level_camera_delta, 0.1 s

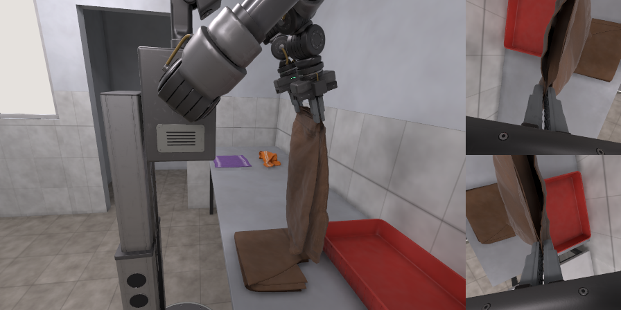R 257 82 656, 36 92 12, 92 -37 9, 4. L 240 70 804, 38 92 -4, -92 38 -12, 5. Base. Camera 638, 1 30 95, 100 -4 0

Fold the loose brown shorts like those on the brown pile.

R500500500500500500496 L500500500500500500495 B501500507
